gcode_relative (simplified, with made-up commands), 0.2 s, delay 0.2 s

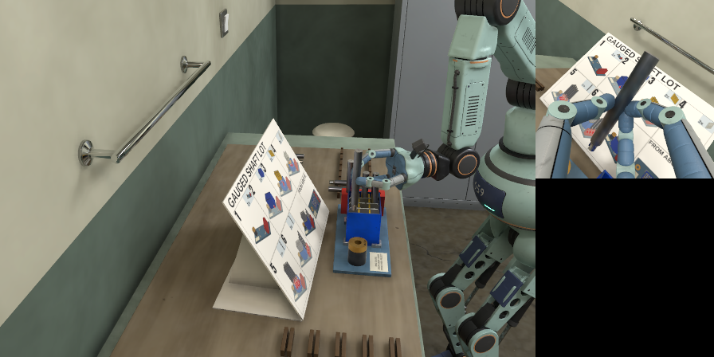R 519 182 228, 99 10 0, 10 -99 4, 8, tips 0 -21 146, 5 5 143, -6 5 143. Base. Camera 873 1107 750, -15 -87 -47, -98 18 -3

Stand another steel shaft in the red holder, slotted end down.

G91 G1 X-7.1 Y-15.7 Z11.8 A0.9 B-0.7 C8.9 S9.9
